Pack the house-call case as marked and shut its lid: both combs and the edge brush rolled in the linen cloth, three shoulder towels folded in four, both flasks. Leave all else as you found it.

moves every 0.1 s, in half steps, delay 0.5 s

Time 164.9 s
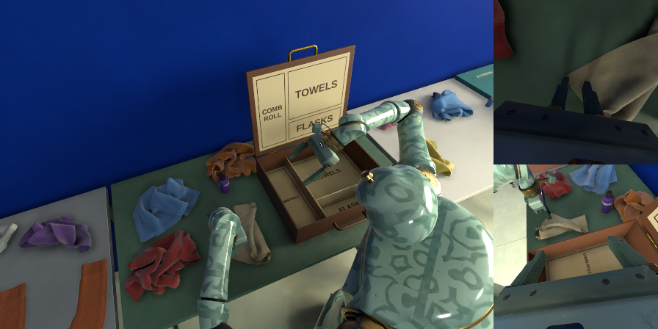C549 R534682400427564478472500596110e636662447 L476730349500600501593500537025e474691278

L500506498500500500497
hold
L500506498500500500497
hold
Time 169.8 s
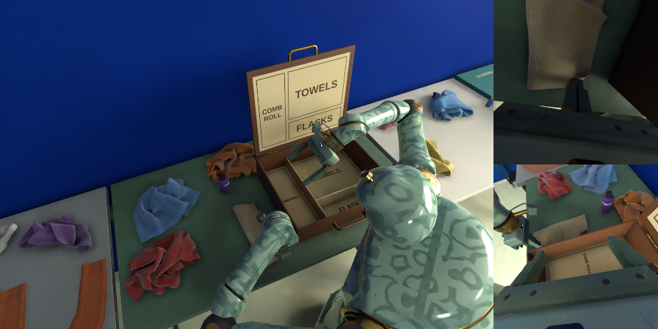C549 R534682400427564478472500596110e636662447 L517727348507599511592489537001e475690284

L506500499
hold
hold
L500498500500500500519
hold
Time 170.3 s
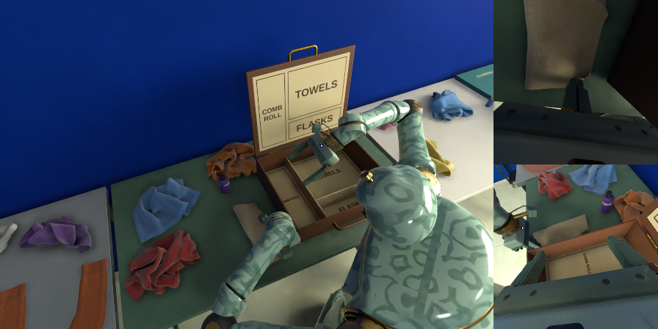C549 R534682400427564478472500596110e636662447 L519728348507599511592490537001e475690285

hold
hold
hold
hold
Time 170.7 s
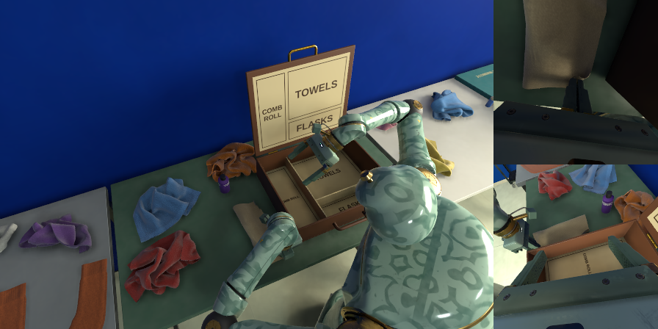C549 R534682400427564478472500596110e636662447 L520728347507599511592490537006e475690285

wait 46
L500486498
L500472498
L500458498
L498450498500500500504
L494454497e496464501
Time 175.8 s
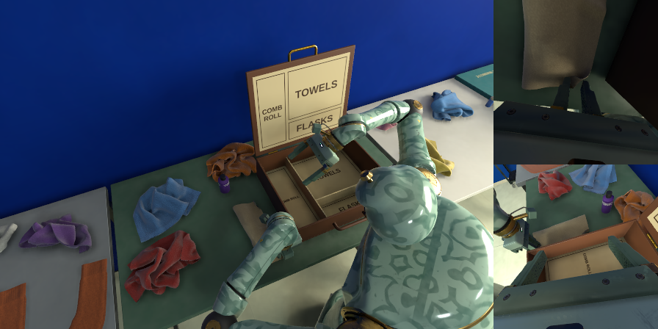C549 R534682400427564478472500596110e636662447 L520728348507599511592490537020e475690285

L492462499498500500516e498472502
L485470506496500501500e499472508
L477476515493500505513e500470514
L465480527493500505500e502474523
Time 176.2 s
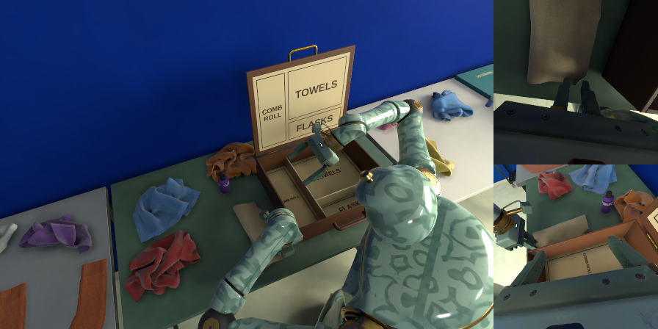C549 R534682400427564478472500596110e636662447 L520721347507599511592490537020e474686285

L453482539493500505513e506478527
L441486551493500507500e509484534
L438488557493500507507e512486538
L445494550493500505500e510494536
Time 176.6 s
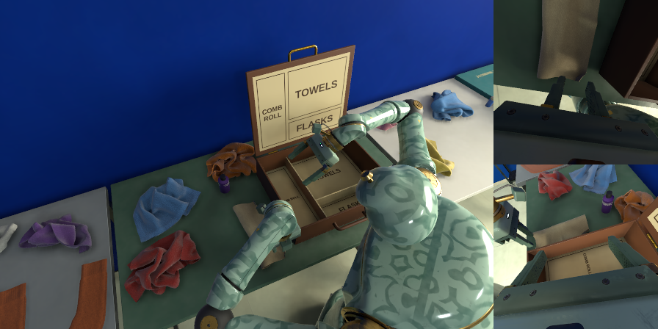C549 R534682400427564478472500596110e636662447 L517714348506599509592491537049e473678286

L459496538
L476498521500500502500
hold
hold
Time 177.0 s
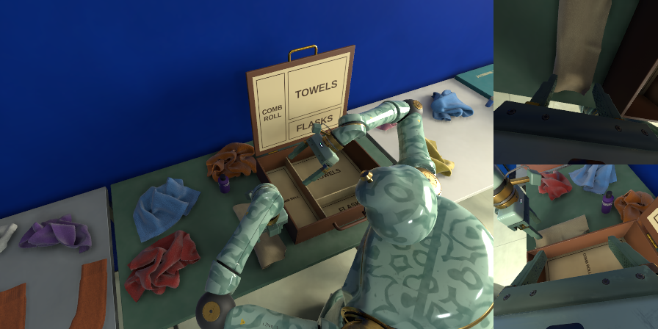C549 R534682400427564478472500596110e636662447 L506710357502600503593497538071e474673292

hold
hold
hold
R504498501 L502500500
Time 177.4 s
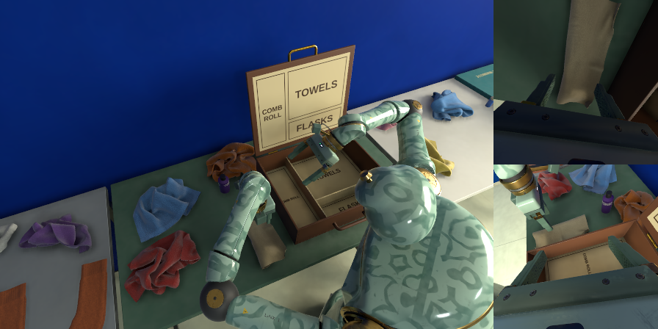C549 R534682400427564478472500596110e635662447 L499710364501600500593499538070e476672298

R515498508 L499506504
R529496519500500498500 L497514508
R548494530 L494524511
R559494538501500496500 L492530513
R561494538 L492530513
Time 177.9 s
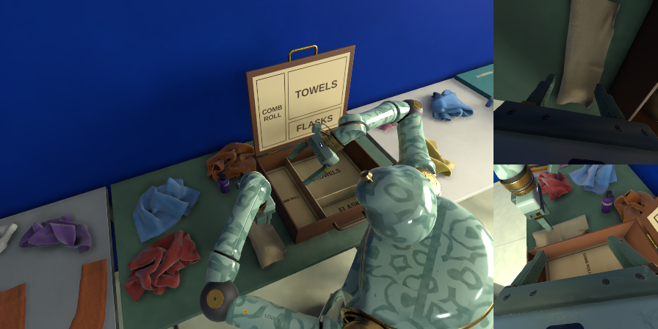C549 R534682400427564478472500596110e636662447 L499710364500600501593499538070e476672298

R559492538503500496500 L492528511
R557492535503500494500 L495528507
R556494531 L497526504
R552494529501500496500 L500524500
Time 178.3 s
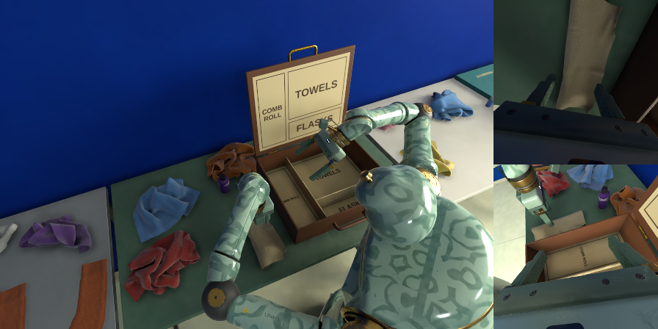C549 R542681405427565478472500596110e644665444 L498714366500600500593499537070e477675299

R550492528501500496500 L500524498e504526501
R549492526e530522476 L500522500e506526501
R547494526501500496500 L500522500
R545494525 L502520498
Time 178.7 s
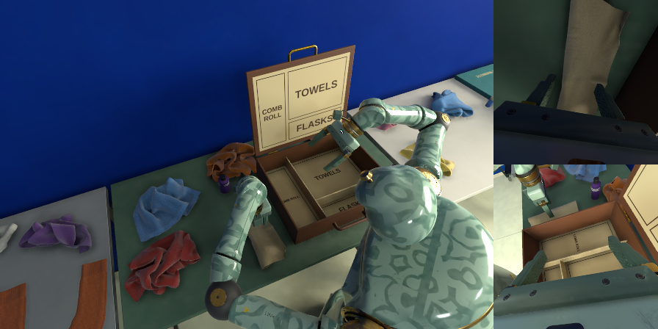C549 R554680413429568479472500596110e657669438 L496720368500600500593499537070e478680300

R541494521501500496500 L500518498
R532496515 L500512500
R523496510 L500508500
R512498504 L500504498
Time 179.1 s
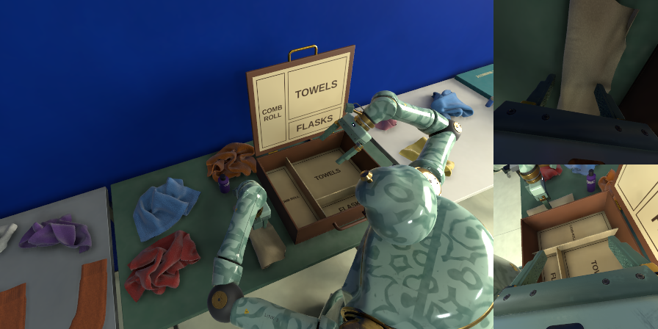C549 R565678419430569479472500596110e666674432 L496725369500600501593499537070e478685300

hold
hold
hold
hold
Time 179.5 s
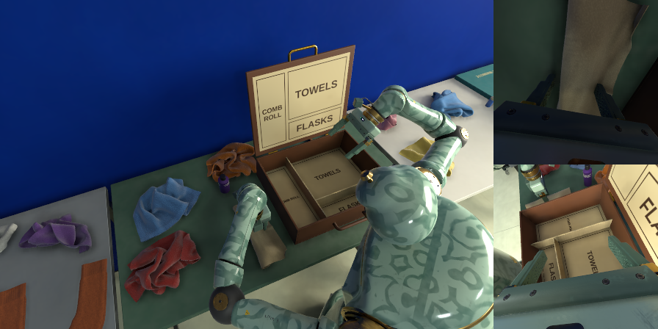C549 R572678423432570480472500596110e671676427 L496729369500600501593499537070e479688300

hold
R500498500
hold
R500498500
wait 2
L500500500500500500495
hold
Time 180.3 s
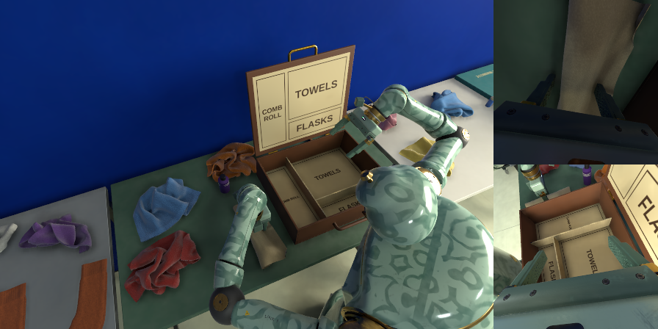C549 R573677424432570480472500596110e672677426 L496729368500600501593499537070e479689299

L502500500500500500497
hold
L500498498500500502495
hold
L500498500500500500500
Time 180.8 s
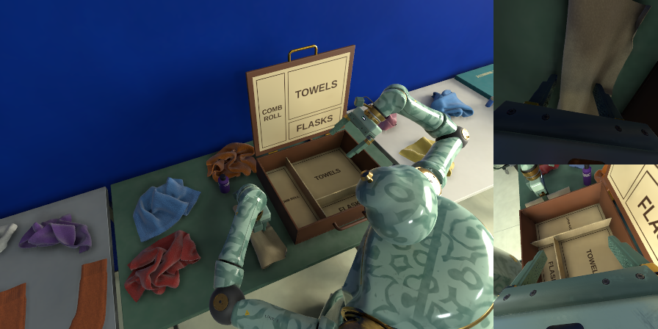C549 R573677424432570480472500596110e671677427 L496730368500600501593499537065e479689299

hold
L500500500500500500495
L500500498
L500500498500500500495
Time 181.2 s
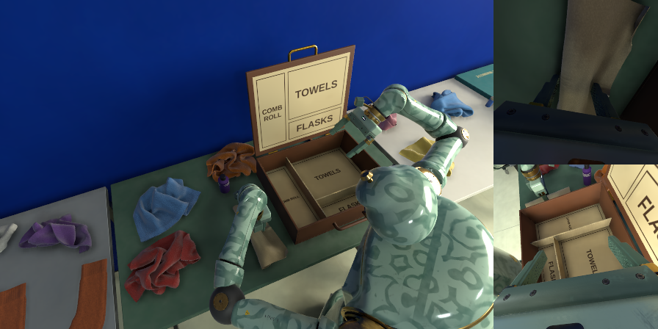C549 R573677424432570480472500596110e671677427 L496729368500600501593500537057e479689300

hold
hold
hold
hold
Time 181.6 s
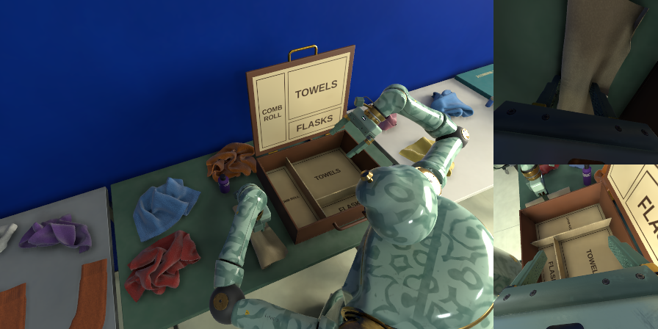C549 R573677424432570480472500596110e671677427 L496730369500600500593500537052e479689300

hold
hold
hold
hold
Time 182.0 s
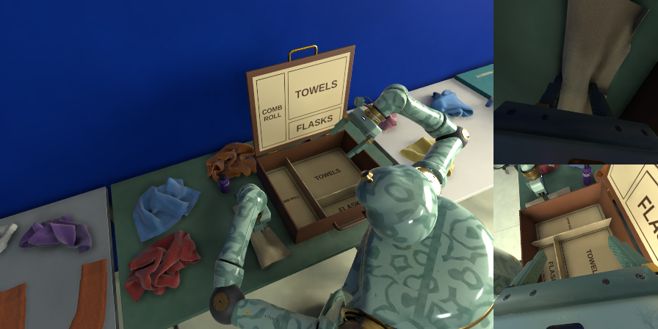C549 R573677424432570480472500596110e671677427 L496730368500600500593500537047e479689300

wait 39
L502498500500500500495
hold
hold
L500500498500500500497
hold
hold
L500498500500500500495
hold
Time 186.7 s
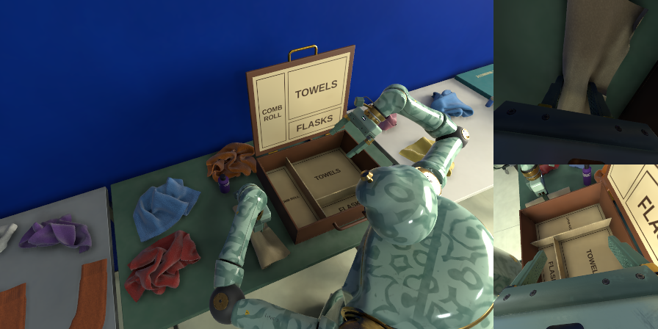C549 R573677424432570480472500596110e671677427 L496729369500600500593500537042e479689300

L500500500500500500497
hold
hold
hold
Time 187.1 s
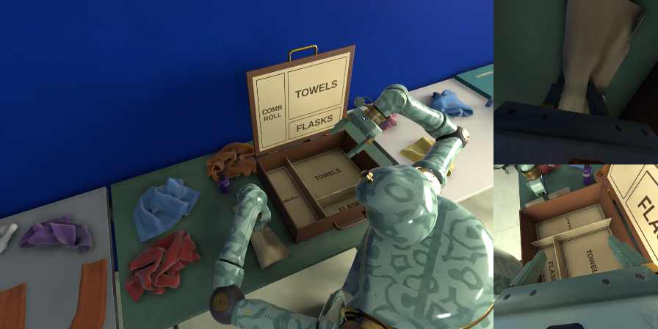C549 R573677424432570480472500596110e671677427 L496730368500600500593500537039e479689300

L500498498500500500495
hold
L500500498500500500495
hold
L502498500500500500495
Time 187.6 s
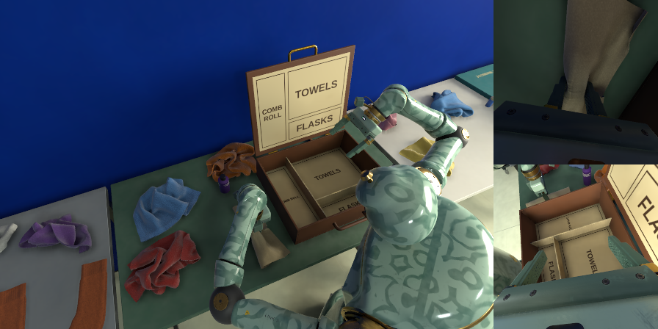C549 R573677424432570480472500596110e671677427 L496730369500600500593500537032e479689300

hold
hold
hold
hold
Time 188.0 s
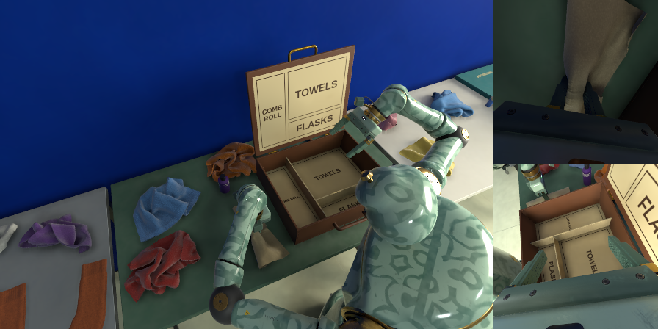C549 R573677424432570480472500596110e671677427 L496730368500600500593500537027e479689300

hold
L500488498
L500476498
L498462500
L500450500
L500442498e495460503
L500442498
L502442500
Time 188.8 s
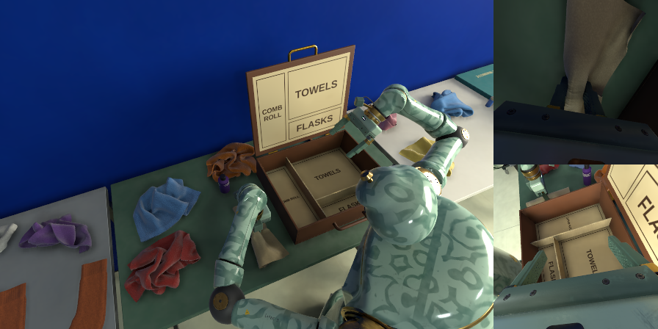C549 R573677424432570480472500596110e671677427 L496729368500600500593500537027e479688300

L503438505500500502500
L506432511
L511428520499500504500
L514432527e521446534
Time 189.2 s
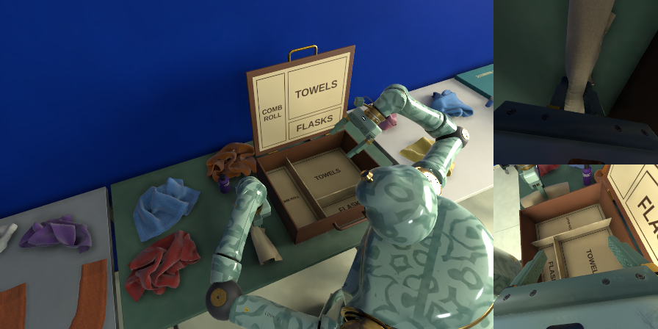C549 R573677424432570480472500596110e671677427 L496719368500600500593500537027e478680300

L518442529499500504500e525456536
L521456532
L525472534499500504500
L532482540497500504500
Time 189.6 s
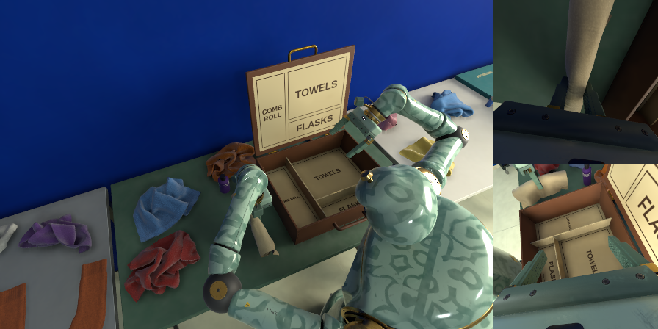C549 R573677424432570480472500596110e671677427 L496706370499600500593501537027e478669302

L541486545497500506500
L547490550499500506500
L551494551499502504500e548494552
L551494547499502504500e551496551
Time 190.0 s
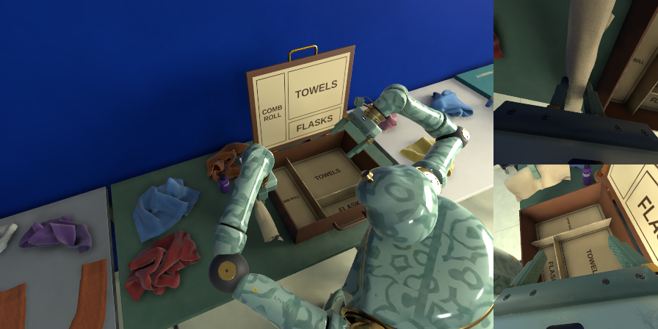C549 R573677424432570480472500596110e671676427 L500693376497600499593503538027e483658309

L548498542501500506500e548498544
L541504535501500506500
L536514528499500504500
L533528523499500504500
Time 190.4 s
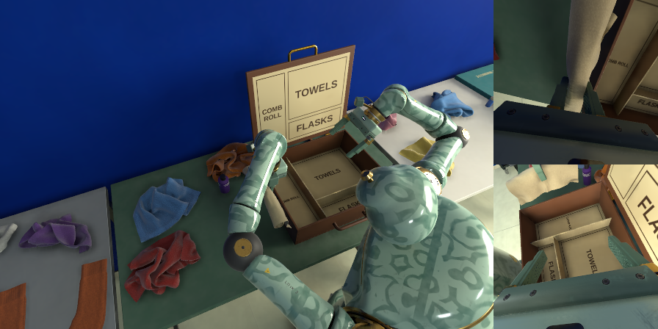C549 R573677424432570480472500596110e671676427 L508690386493600497592507537027e492653320

L531540519
L524538514500500502500
L515528508500500502500
L510514504
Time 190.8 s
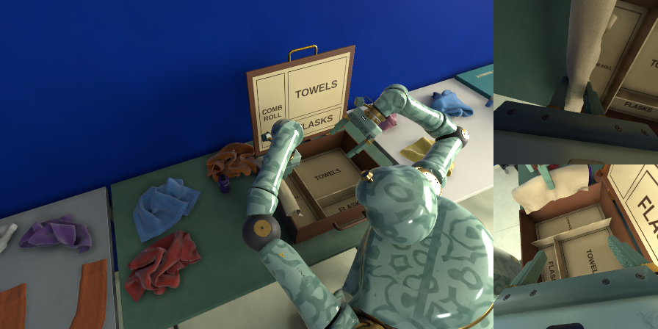C549 R573677424432570480472500596110e671677427 L518690395490599496592511537027e503653330

hold
hold
hold
hold
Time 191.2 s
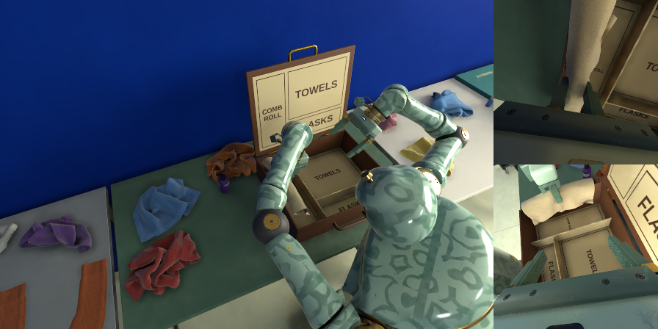C549 R573677424432570480472500596110e671677427 L524698400487599495592513537027e508656335

hold
hold
hold
hold
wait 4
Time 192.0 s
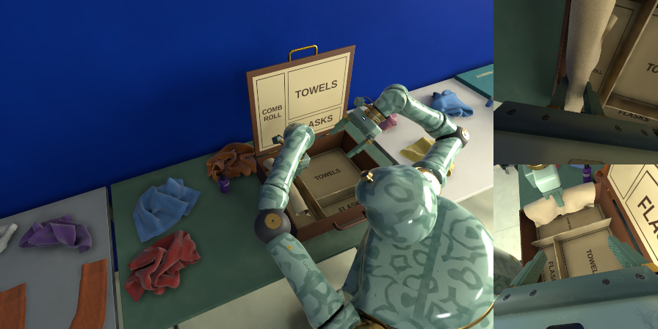C549 R573677424432570480472500596110e671677427 L525700400487599495592514537027e509658336

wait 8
L500512500
L498528500
L496542497
L496550497
L498550498
L500544498e496540501
L502536500
L504528501
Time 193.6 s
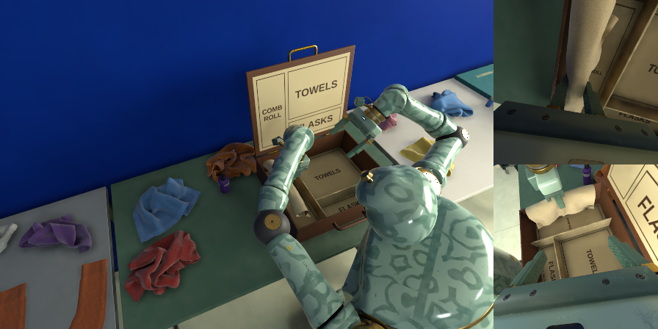C549 R573677424432570480472500596110e671677427 L525703400487599495592514537027e508660336

L508520501
L512514504500500498500
L517512507
L519512507502500498500
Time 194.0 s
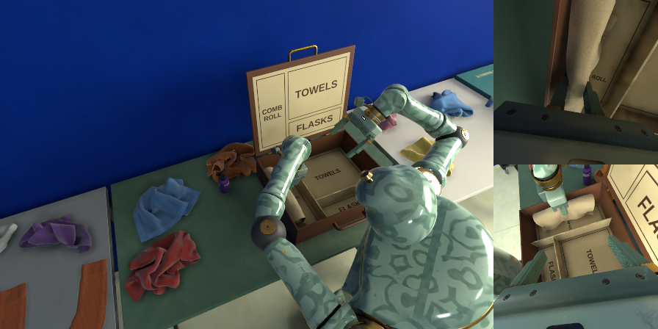C549 R573677424432570480472500596110e671677427 L524713400487599495592514537027e506667335

L519512505502500498500
L519512505503500496500
L519514507
L517514507503500496500
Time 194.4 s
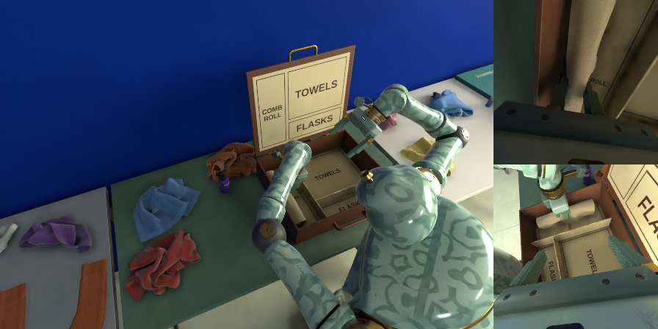C549 R573677424432570480472500596110e671677427 L526718401488599495592513537027e507671336

L514516504503500494500
L512516504503500492500
L510514504503500494500
L508514501501500494500
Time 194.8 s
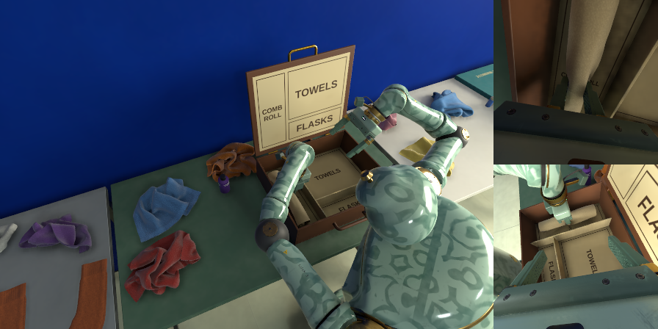C549 R573677424432570480472500596110e671677427 L530721402489599496592511537027e509674337

L504512501501500496500
L500510500503500496500
hold
hold
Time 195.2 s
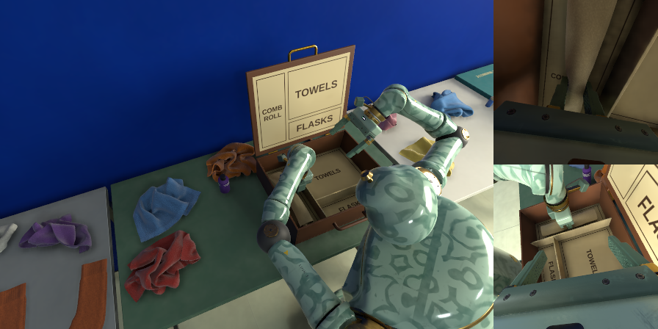C549 R573677424432570480472500596110e671677427 L533725403493600498593507537027e510677338

hold
hold
L502504498
L502506498
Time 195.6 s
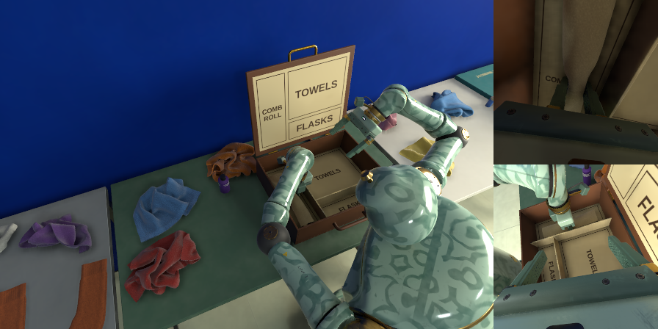C549 R573677424432570480472500596110e671677427 L534728404496600499593504537027e510679337

hold
hold
L500506500498500500519
hold
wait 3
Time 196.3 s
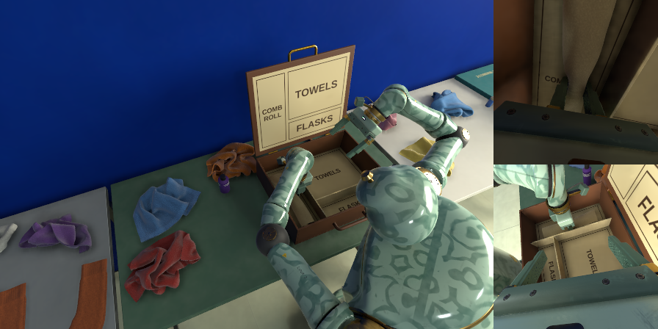C549 R573677424432570480472500596110e671677427 L534728404497600500593503537027e510680337

hold
L502496498
L502484498
L500466498
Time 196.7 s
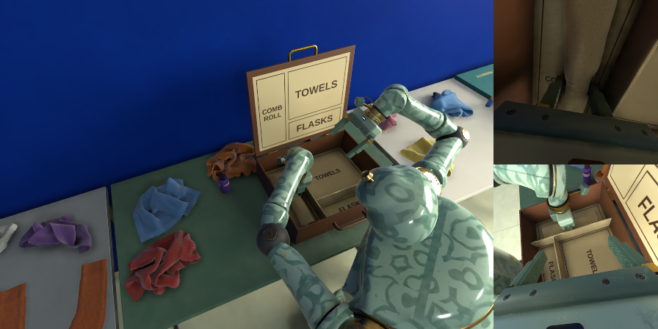C549 R573677424432570480472500596110e671677427 L534728404497600499593503537045e510680337

L500452498
L498446498
L500448500
L498448500
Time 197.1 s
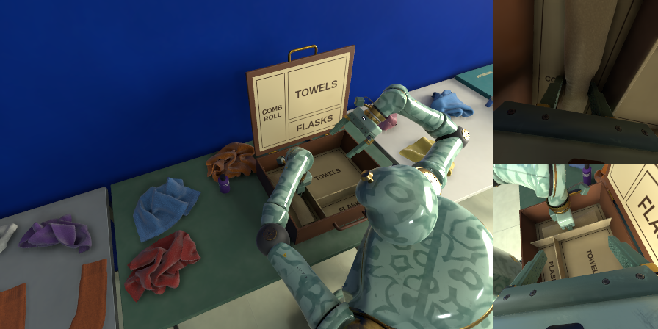C549 R573677424432570480472500596110e671677427 L534728404497600499593503537046e510679337

L501448496500500500509
L500448490
L499448484500500498515
L497448471
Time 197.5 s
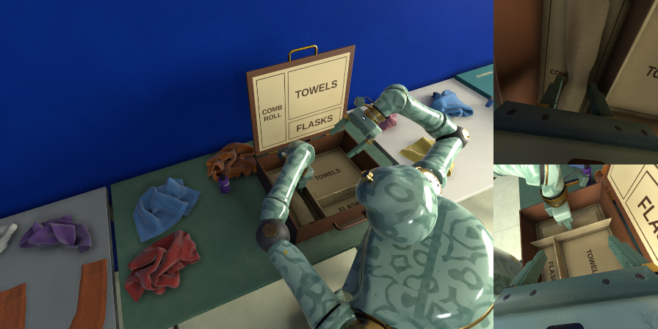C549 R573677424432570480472500596110e671677427 L534719404497600499593503537046e509673338

L497446457500500498510e466470472
L497446443500500498500
L496450439501500496505
L496458447
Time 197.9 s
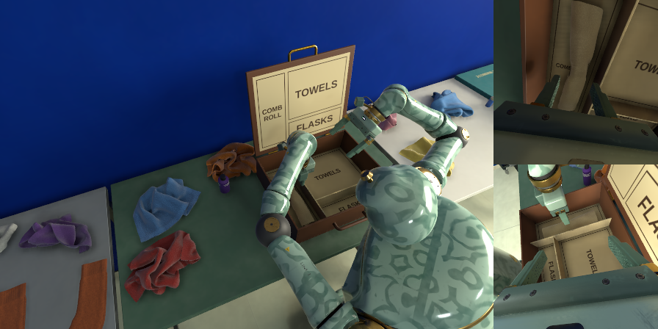C549 R573677424432570480472500596110e671677427 L534708403497600499593503537055e509665337

L497470457
L500484476
hold
hold
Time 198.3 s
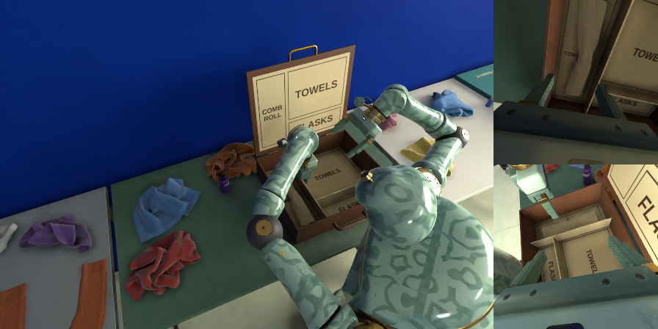C549 R573677424432570480472500596110e671677427 L533696394498600500593502537075e502658331

hold
L500498498
R502488498502500500500e512470490 L502488498e506462489
R504472499e523438481 L502472498e516422478
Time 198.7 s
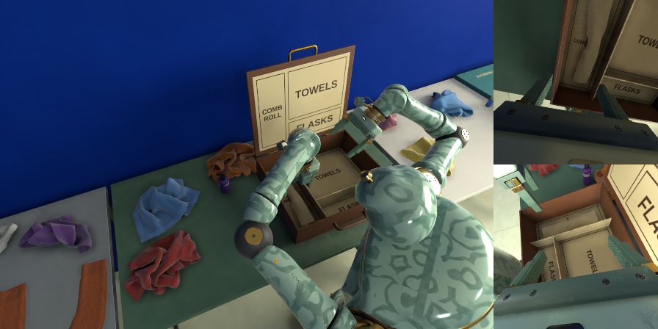C549 R573677424432570480472500596110e671677427 L532690386500600501593500537080e497652325

R505454495e523420481 L505454497502500502500e526408474
R503454496e516428488 L503454496e521422481
R500460498e514434490 L500460500e521438485
R500462500e514436490 L498460502e520444487
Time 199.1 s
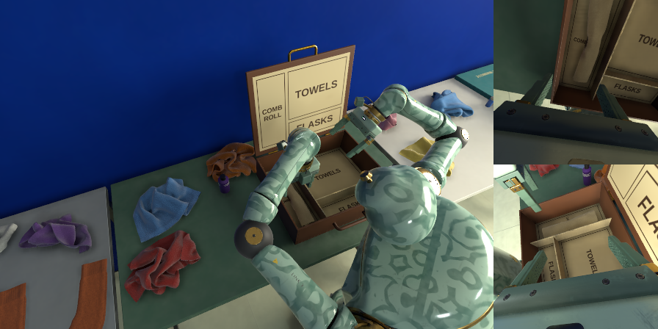C549 R573677424432570480472500596110e671677427 L532690386500600500593500537080e497652325

R500460500e514434490 L500460498e518448489
R500460500e509436491 L500462498e516450490
R498462500e509434491 L500462500e518454491
R498470502e509436491 L500472502500500498500e515462494
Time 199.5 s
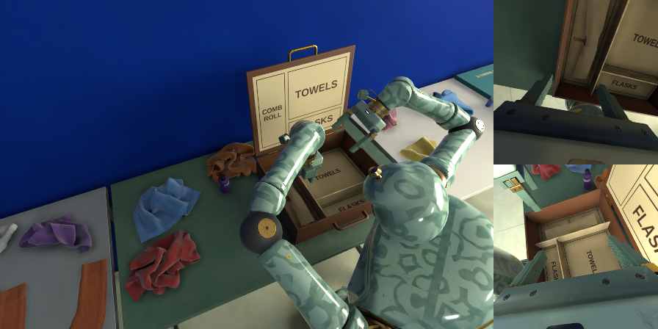C549 R574669423432571480472499596110e675663424 L533682385499600501593501537080e502635321

R498486502e510444489 L498488502e509476497
R498498500500500500500e508468491
hold
hold
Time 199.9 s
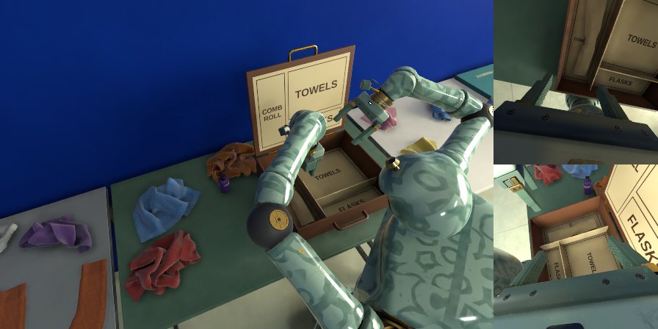C549 R574661424432571480472500596110e677648422 L533673385499600501593501537080e506623318

R502496500
hold
B501503498
B502510492
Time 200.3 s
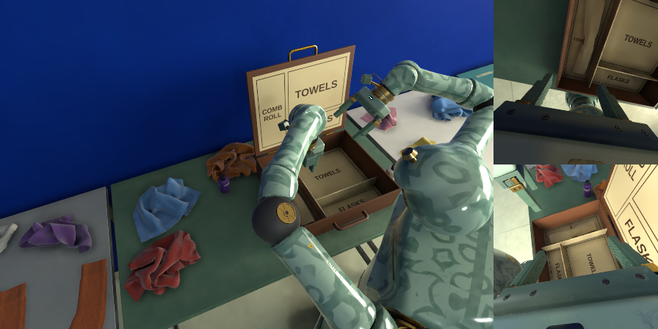C549 R573658424432571480472500596110e679637420 L532670385500600501593500537080e508618318

B504519486
B506528479
B509535473
B511542468
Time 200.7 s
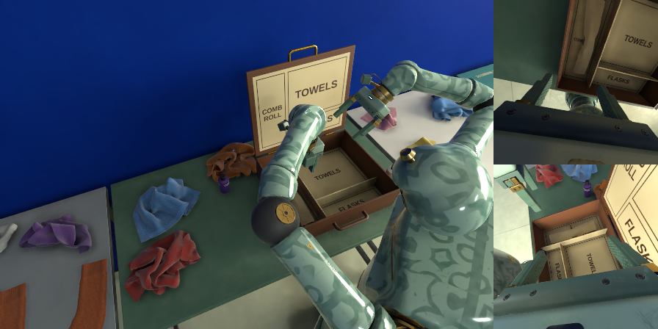C549 R573657424432571480472500596110e679637420 L532670386500600501593500537080e508618317

B512549463
B514555458
B516560453
B516564451
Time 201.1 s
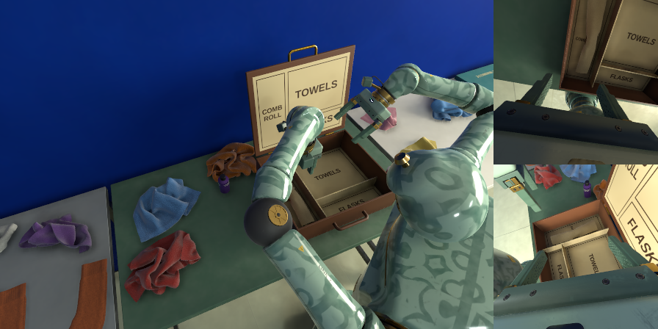C549 R573657420431571483475500597110e678637412 L530670383500600501594500533080e503618316

B517567449
B518568448
B519569447
B518568448
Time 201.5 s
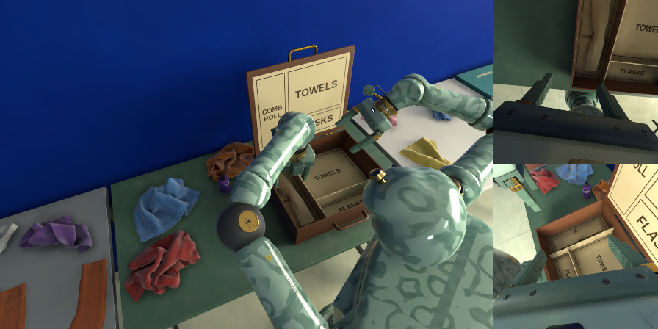C549 R570657410430571490486500599110e673637390 L524670378500600501597500523080e489618314

B517566450
B516563452
B516560454
B514555458
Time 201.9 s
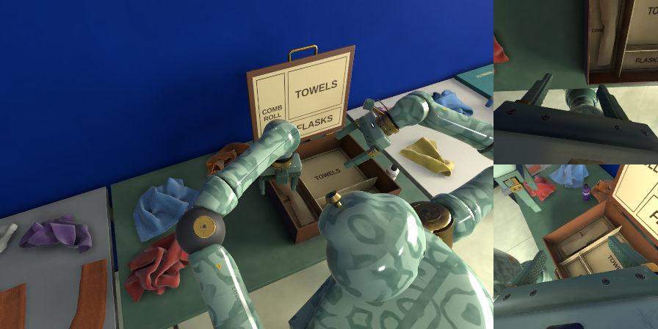C549 R564657395429571501501500600110e664637360 L513670371500600501600500508080e470618313

B512549463
B511543468
B509536473
B506527479
